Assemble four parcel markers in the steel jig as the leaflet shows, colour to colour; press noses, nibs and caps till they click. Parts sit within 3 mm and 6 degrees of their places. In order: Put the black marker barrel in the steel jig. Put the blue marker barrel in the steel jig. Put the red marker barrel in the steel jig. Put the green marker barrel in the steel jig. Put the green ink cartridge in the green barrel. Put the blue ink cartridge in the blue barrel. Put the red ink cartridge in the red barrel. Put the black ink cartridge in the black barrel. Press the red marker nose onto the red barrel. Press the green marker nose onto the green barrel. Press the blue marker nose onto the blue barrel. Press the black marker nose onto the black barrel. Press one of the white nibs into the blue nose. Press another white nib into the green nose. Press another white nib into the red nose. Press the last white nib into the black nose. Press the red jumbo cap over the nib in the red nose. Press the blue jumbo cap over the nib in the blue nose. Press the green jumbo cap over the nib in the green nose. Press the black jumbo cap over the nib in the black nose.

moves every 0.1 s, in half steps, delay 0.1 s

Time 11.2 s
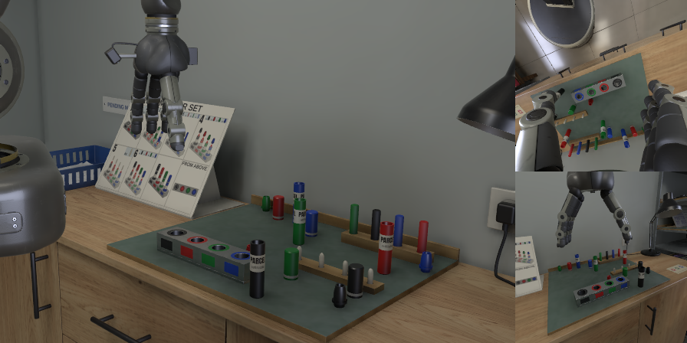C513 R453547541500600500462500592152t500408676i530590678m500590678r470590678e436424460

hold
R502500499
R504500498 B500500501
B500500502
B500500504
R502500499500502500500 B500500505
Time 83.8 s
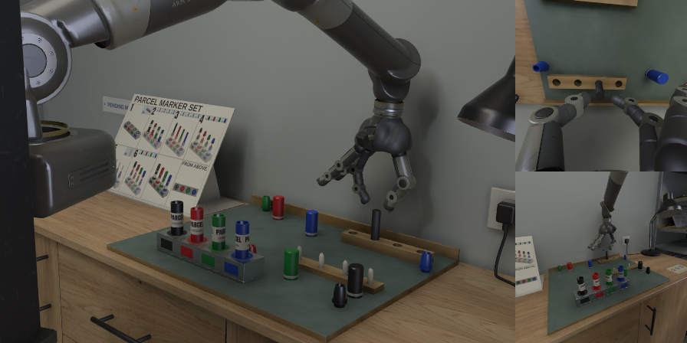C513 R560586571495600504427493568036t500469676i530623659m500529678r470625657e490476516

R501528502
R501532502t500504500m500495500
R500524500t500504500m500495500
Rt500504500m500495500
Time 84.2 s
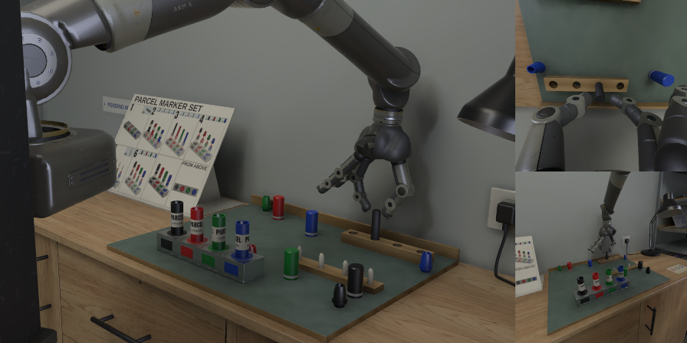C513 R560591571495600504427493568029t500473676i530622659m500525678r470625657e491479517

Rt500504500m500495500
R500500500t500504500m500495500
Rt500504500m500495500
Rt500504501m500495500
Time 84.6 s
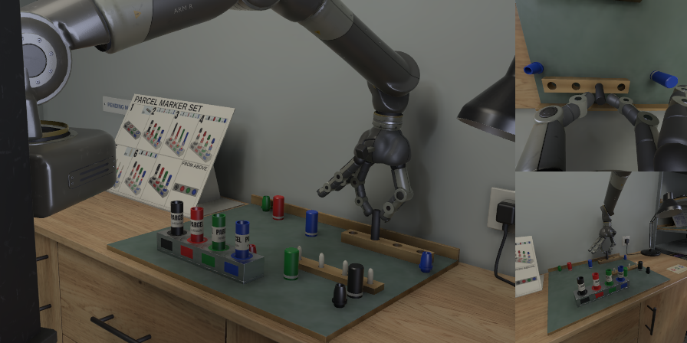C513 R560592571495600504427493568019t500477675i530622660m500519678r470625657e491480517

Rt500504501m500494500
Rt500505498i500501499m500490496r500498501
Rt500512494i500498502m500479490r500495504
R500498500t500518491i500494505m500471484r500492506
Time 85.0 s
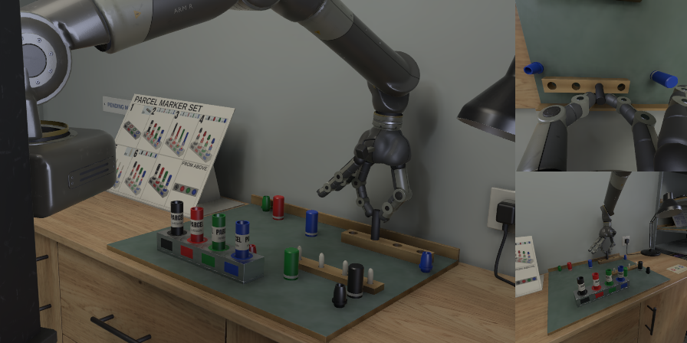C513 R560592571495600504427493568014t500479677i530622660m500516679r470624657e491480517

R500484500i500492506m500473486r500492506
R498462501t500519492i500491506m500472486r500492506
R497436499i500494504r500492506
R493418499i500498501r500492505
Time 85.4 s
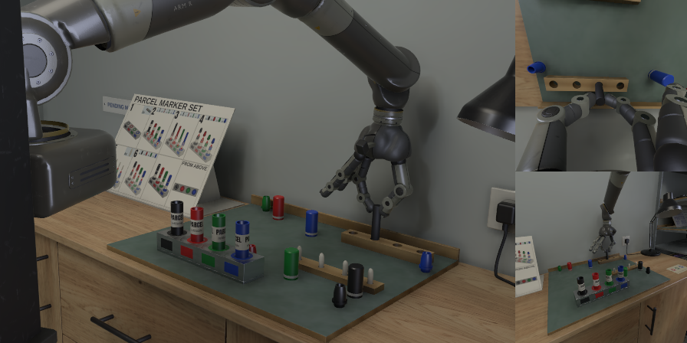C513 R560588571495600504427493568011t500480675i530611668m500515678r470615664e490478517

R470424497r500492505
R442442496i500503498r500492505
R414464494r500492505
R398480493r500492505
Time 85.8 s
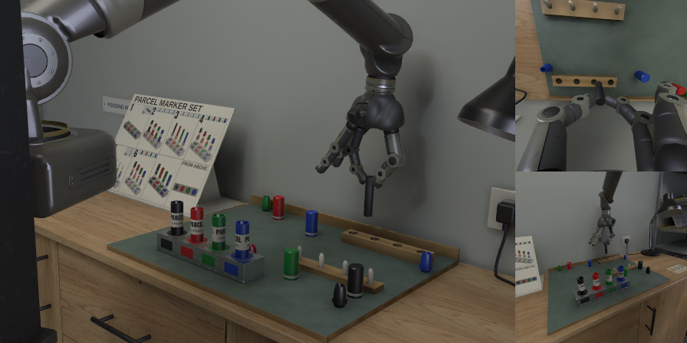C513 R554573570496600505427494568011t500480675i530604673m500515678r470606670e484463514

R394488493r500492504
R394488490
R393488491e436442494
R393490491r500498501e436448494
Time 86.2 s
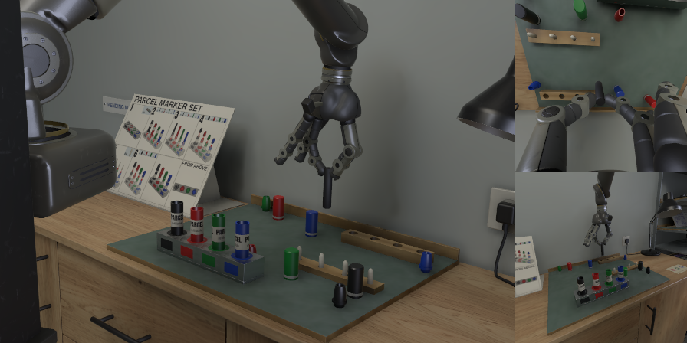C513 R530569569496600505427494569011t500480675i530604673m500515678r470597675e471446511

R394490493498500501500e442452487
R394488493
R394488490
R393490491
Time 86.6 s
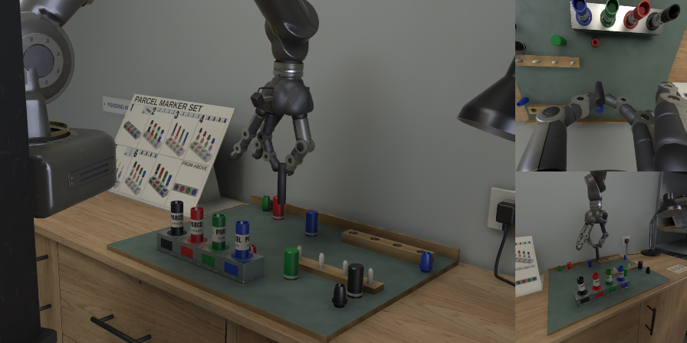C513 R503566567496600505428494569011t500480675i530604673m500515678r470595676e454432507

R394490493
R395490492
R395488492
R395488492
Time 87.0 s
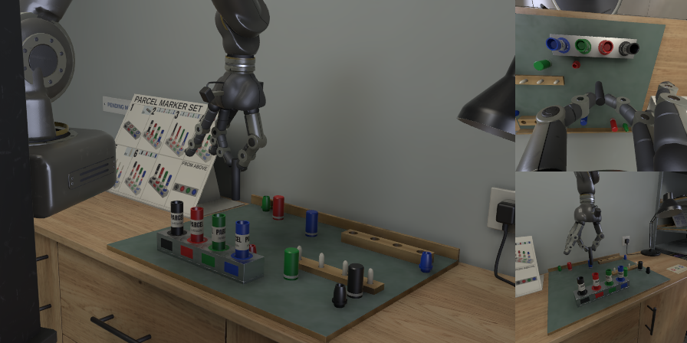C513 R480564565496600504428494569011t500480675i530605673m500515678r470595676e442425502

R400492492
R411496493
R439500495
R467506496
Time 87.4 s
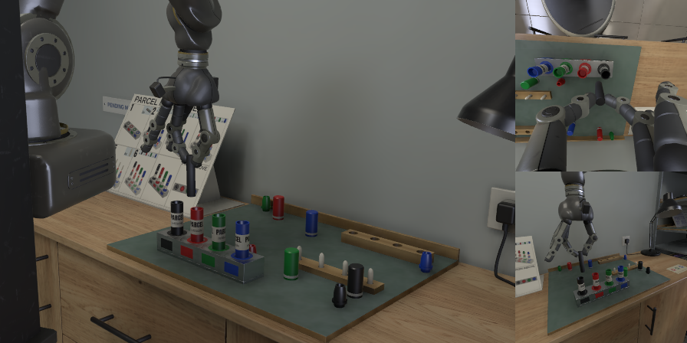C513 R461563564496600504427494569011t500480675i530605672m500515678r470595676e434422499

R487506500
R496504500
hold
hold
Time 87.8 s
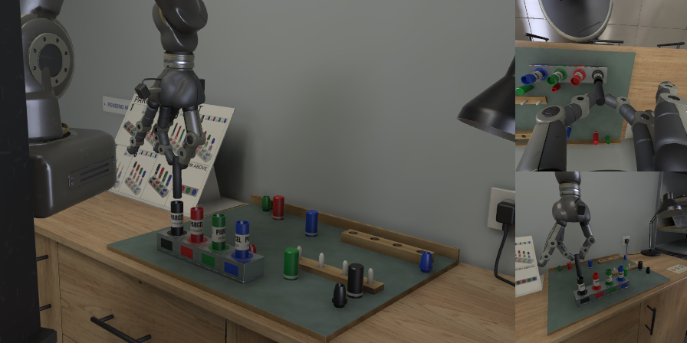C513 R456564563496600504428494569011t500480675i530605672m500515678r470595676e433422499

hold
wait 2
R500506500
R500512500
R500516500498500501500
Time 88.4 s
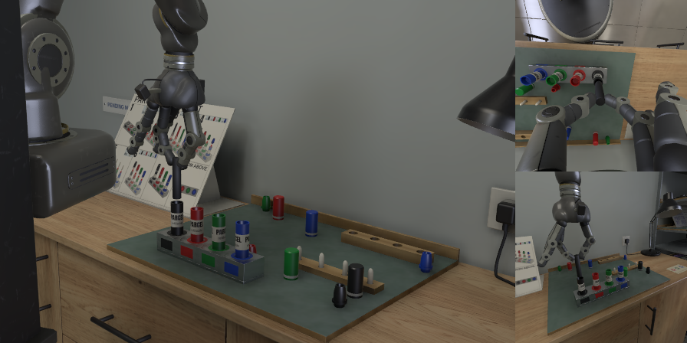C513 R456564563495600504427494569011t500480675i530605672m500515678r470595676e433422499

R500522500
R500536500
R500546500
R500552500
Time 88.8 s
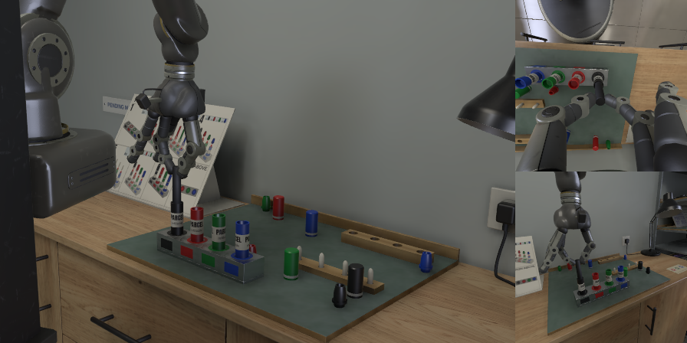C513 R456570563495600503427494569011t500480675i530605672m500515678r470595676e436424503

R500552500
R500542500
R500528500
R500512500m500473487
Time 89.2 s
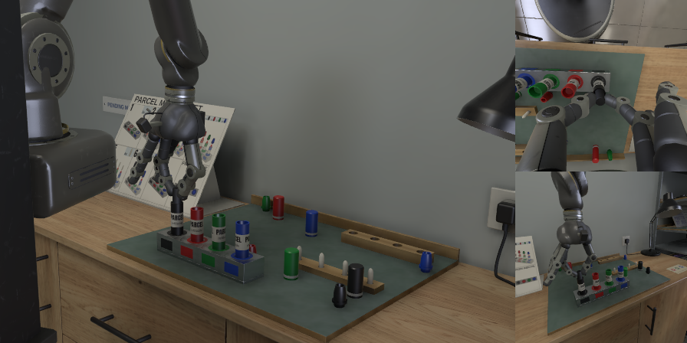C513 R456581563495600503428494569011t500480675i530605672m500515678r470595676e440429511

hold
hold
R500502500t500514495i500502498m500479491
Rt500505498i500501499m500493497
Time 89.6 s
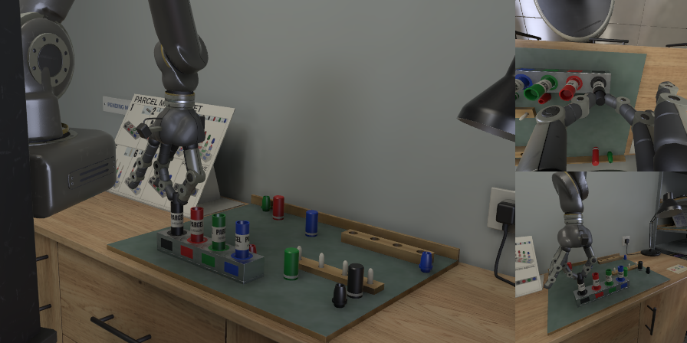C513 R456583563495600503428494569011t500480675i530605672m500515678r470595676e440430512

Rt500499500i500501500m500501500
R502496499t500498500m500502500
R504484498t500496500m500502500
R509476496t500496500m500503500
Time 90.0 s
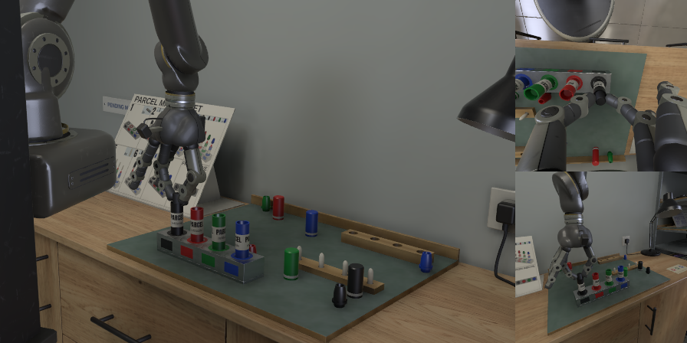C513 R456582563495600503427494569016t500478675i530604673m500518678r470595676e440430512

R530480485500504500500t500487500i500510493m500514499r500514492
R557488476500508500500t500490501i500513491m500512500r500519489
R576496469500508500500t500493500i500513491r500523485
R587504463500508500500t500498500i500511491r500517488
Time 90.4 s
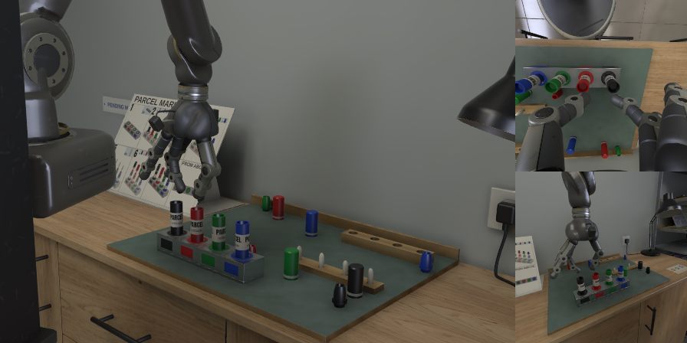C513 R467578558495600504431494572038t500468676i530616664m500529678r470612667e444428506

R588512462500510500500i500507494r500511492
R588518465501512497500r500507495
R581534466501510497500
R570550469499510498500i500505496r500501499
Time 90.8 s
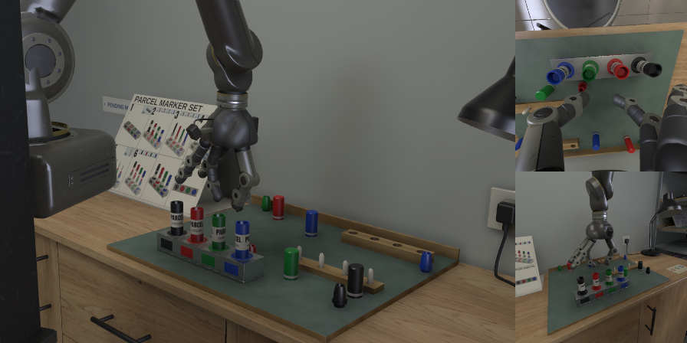C513 R484582551496600505436494576039t500467676i530620661m500530678r470624658e451430505

R550562479499510498500i500505496
R530564489501508497500i500503497r500501499e539540529
R513550494r500503497e525530523
R504530498i500502498e513518513
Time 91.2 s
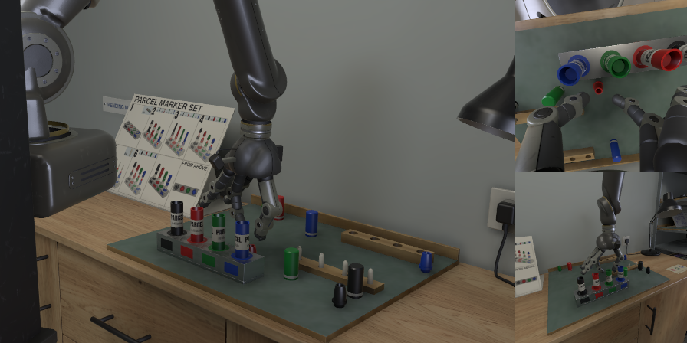C513 R494596547497600504441494580039t500467676i530622659m500530678r470622659e464440510

R500514500500500500500e505510506
hold
hold
hold
hold
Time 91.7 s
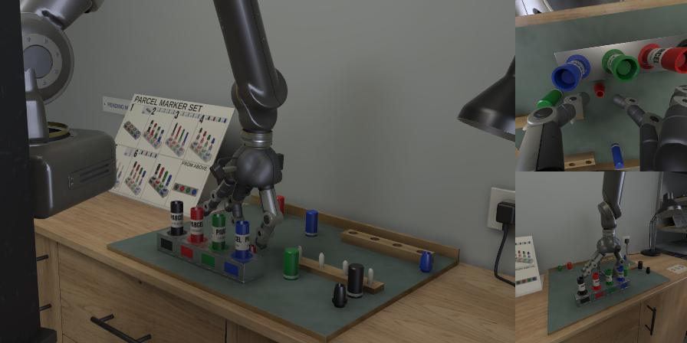C513 R494598547497600504441494580039t500467676i530623658m500530678r470622659e465441511

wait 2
R500522500t500505500i500502498m500495500r500502498
R499540498
R500542500m500495500
R500532500t500505500i500502498m500495500r500503497
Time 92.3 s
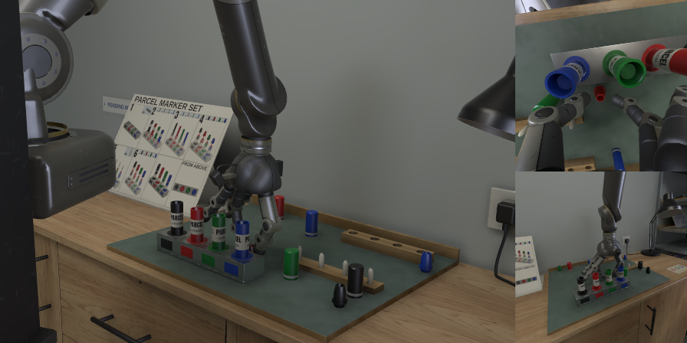C513 R494602547497600504441495580033t500470676i530623659m500527678r470622660e467444513

R500518500t500505500m500495500
Rm500495500
Rt500504500m500495500
Rt500504500m500495500
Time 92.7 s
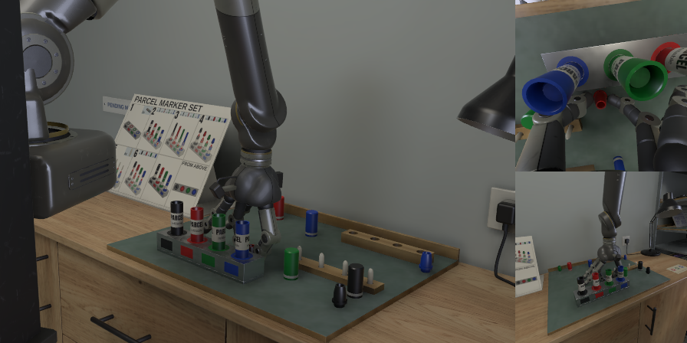C513 R494607547497600504441495580023t500475676i530622660m500521678r470621660e469448514

Rt500504500m500495500
Rt500506498i500502498m500489496r500503497
Rt500521491i500499500m500467483r500500499
Rt500535481i500496503m500450465r500497503
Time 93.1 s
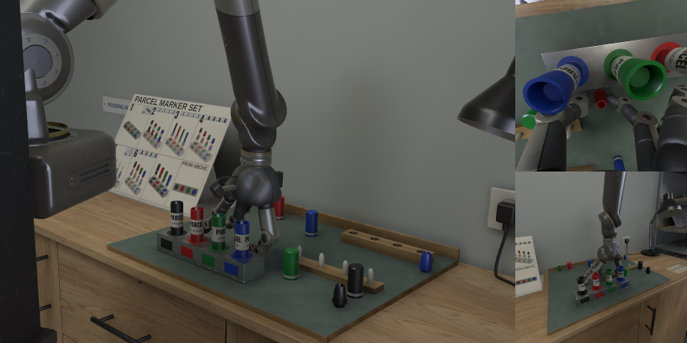C513 R494607547497600504441494580017t500478676i530621660m500518678r470620661e469447514

R500496500t500538477i500493505m500446460r500494505
R500484500t500538478i500494504m500446461r500494505
R499466498t500533483i500495503m500451468r500492506
R497438499500496500500t500527487i500495503m500456474r500491506
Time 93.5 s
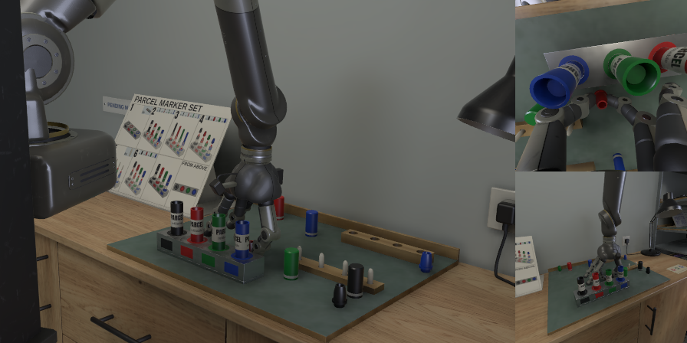C513 R494603547497600505441494580013t500480674i530607671m500517677r470612667e467445513

R494416501500490500500t500522490i500497502m500463480r500491506
R481406503500488500500t500518493m500469485r500495503
R467408505500488500500t500522491i500504497m500463480r500497502
R441428512498488501500t500526488i500506496m500458475r500500499
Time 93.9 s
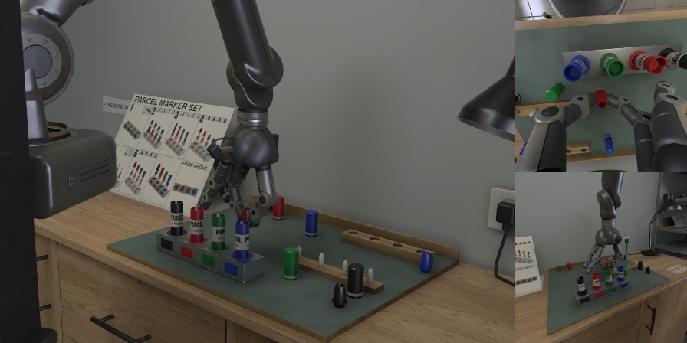C513 R490583547497600505434494575014t500480674i530602674m500517678r470604673e456432503

R419454516498488501500t500530485m500453470r500500499
R410478521498490501500t500534482m500449465r500501499
R417494517498490501500t500533482r500495502
R441504512t500529485m500453470r500493504
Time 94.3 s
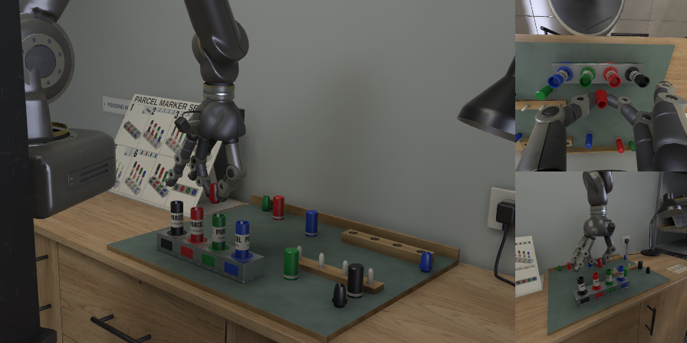C513 R472577551497600504428495569013t500480674i530602674m500517678r470604672e445426502

R468508507t500524489i500503498m500460477r500491504
R487506504t500519492i500502499m500467483r500492504
R494502501t500516494i500503498m500471486r500495502
Ri500505497r500496501
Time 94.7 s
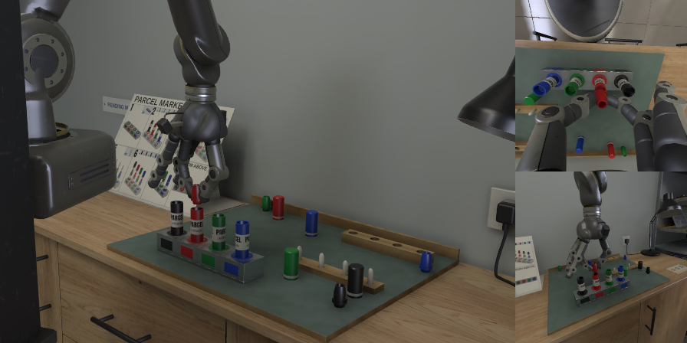C513 R467578552497600504428495569014t500480674i530602674m500517678r470595677e443426503

R500500500
Ri500505497r500501499
hold
hold
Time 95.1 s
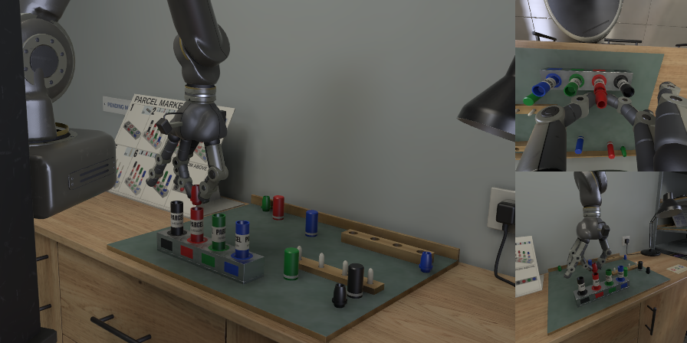C513 R467578552496600504428495569014t500479675i530607671m500517678r470593676e443426503

hold
hold
R500506500503500501500
R502512499504500503500
R501514497504500503500
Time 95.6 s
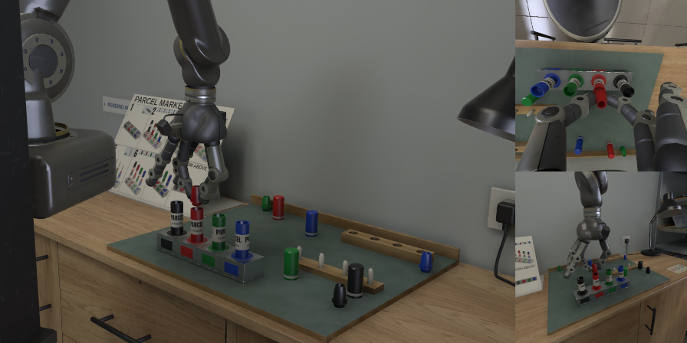C513 R467579552496600505428494569014t500479675i530607671m500517678r470593676e444426503

R502514499
R499516498
R500518500
R500516500
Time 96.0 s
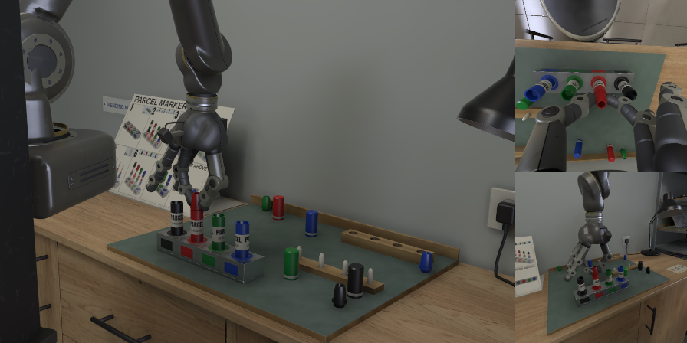C513 R468583552495600506428492569014t500479675i530607671m500517677r470594676e447428504

R499518498t500519492m500469484r500501500
R499520498t500523490m500463481
R499522498t500527487m500458476
Rt500530485m500453472
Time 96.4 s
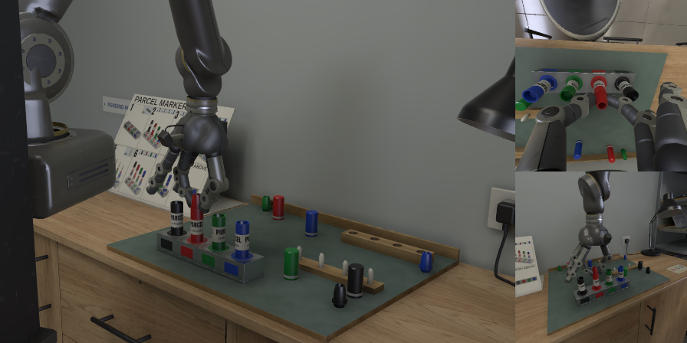C513 R468583552495600506428492569014t500480674i530607671m500517677r470595676e448429505

Rt500533482m500449466
Rt500536479m500445461
hold
R497518499t500528486m500455474
R497510499t500510497m500483494
R497504499t500499500m500500501
R499500498t500498500m500502500
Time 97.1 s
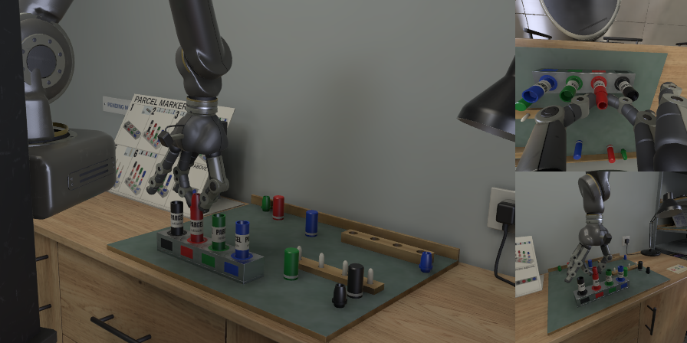C513 R468583552495600506428492569015t500480674i530607671m500518677r470595676e448429505

R499496498t500497500m500502500
R500484500t500496500m500503500
R501470502t500489501i500508494m500510500r500515492e479484488
R505458511i500507495r500517491
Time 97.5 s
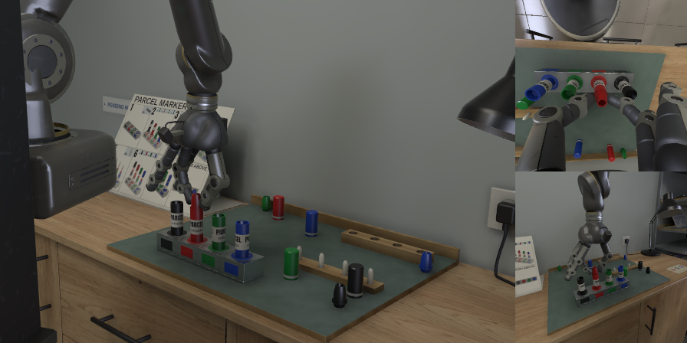C513 R468580552495600506428492569025t500475675i530608670m500523678r470597675e445427503

R514458524500498500500t500493501i500513490r500517490
R532478546501496497500r500516489
R546502569503494496500i500508494r500514490
R552516581503494496500i500505496r500511492
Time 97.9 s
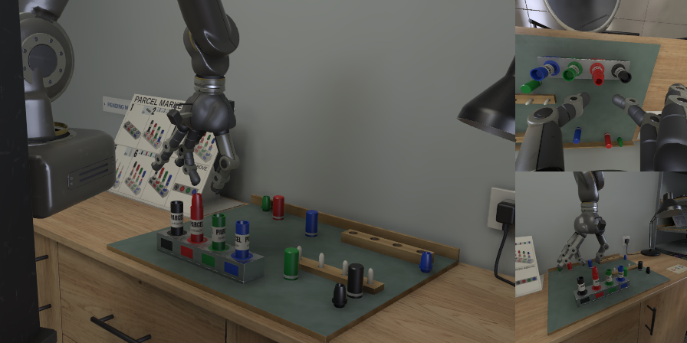C513 R474575562496600507426493567039t500468675i530618663m500530678r470619662e446428505

R553522583504494496500t500499500i500505496
R554524580504492496500i500505495r500502498
R555522582504492494500
R556522584505492493500i500504496
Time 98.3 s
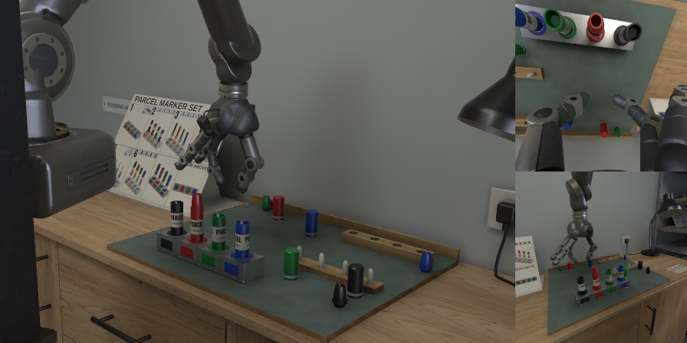C513 R485579578498600509423493563039t500468675i530621660m500531678r470624658e452435514

R553524583506494495500
R554524580506494495500
R555524582506492495500
R555522582504494496500i500505496
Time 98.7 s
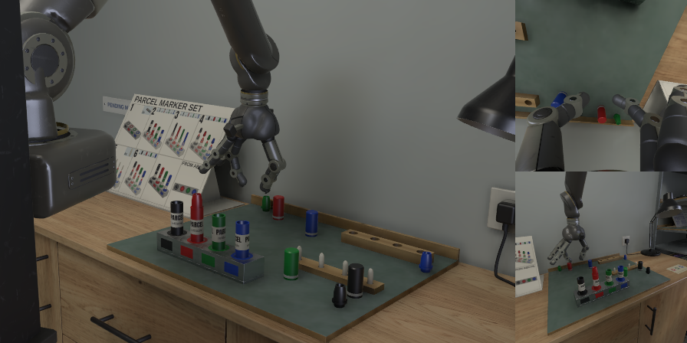C513 R498585599502599512418494558040t500468675i530621660m500531678r470624657e460451527

R556522584504496496500
R552524586i500503497
R543524586
R523520589
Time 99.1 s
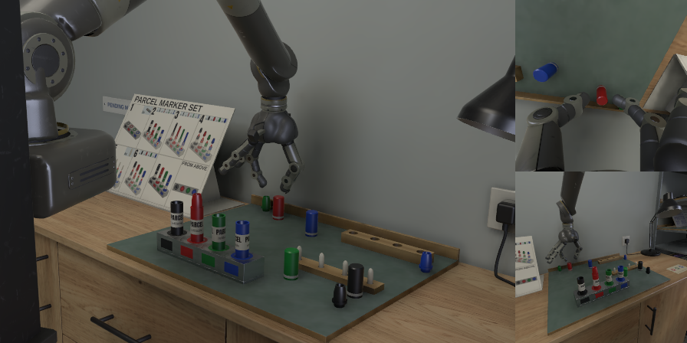C513 R509589616503599513417495556040t500468675i530625657m500531678r470624657e464464534

R498518590
R475518580
R463522564
R471522539
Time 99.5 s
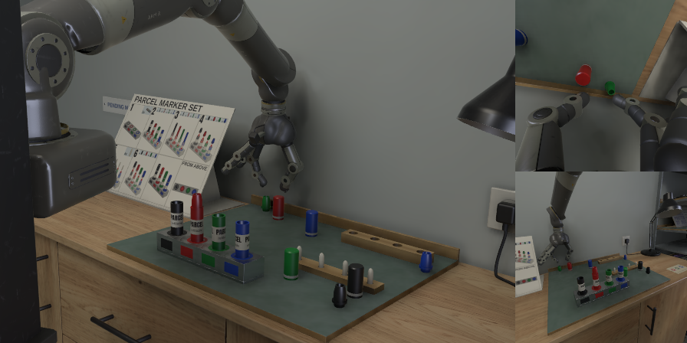C513 R507594634503599513417495556040t500467675i530625657m500531678r470624657e463483544

R487522518
R498514505
R498506501
hold
